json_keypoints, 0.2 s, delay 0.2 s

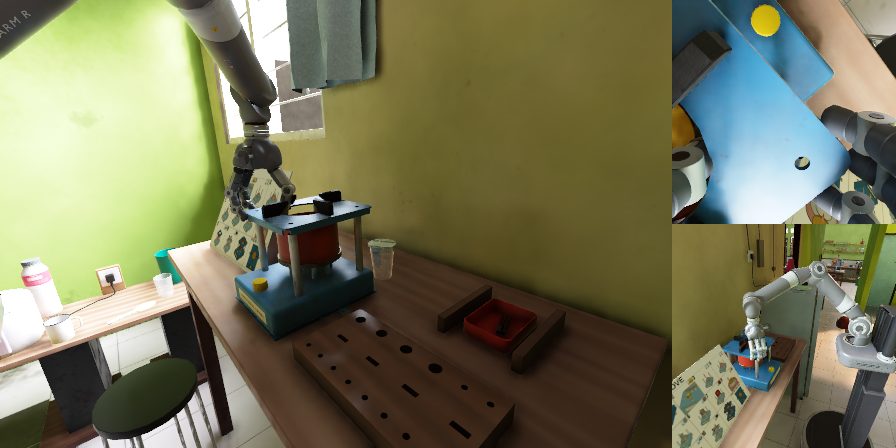R 622 214 231, -5 7 -100, -59 80 8, 90, tips 0 -58 176, 30 34 178, 0 55 178, -30 33 178. Base. Camera 233 -449 400, 67 69 -28, 70 -71 -7
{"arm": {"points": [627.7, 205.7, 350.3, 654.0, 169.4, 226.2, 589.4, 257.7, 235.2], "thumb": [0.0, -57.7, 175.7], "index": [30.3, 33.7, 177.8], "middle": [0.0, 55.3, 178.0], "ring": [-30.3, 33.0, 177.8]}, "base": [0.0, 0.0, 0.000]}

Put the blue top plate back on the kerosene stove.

{"arm": {"points": [626.8, 206.3, 338.7, 650.1, 175.7, 215.6, 594.3, 251.9, 222.5], "thumb": [0.0, -25.0, 171.1], "index": [30.3, 14.9, 172.8], "middle": [0.0, 36.3, 177.0], "ring": [-30.3, 15.2, 172.8]}, "base": [0.1, 0.0, 0.000]}
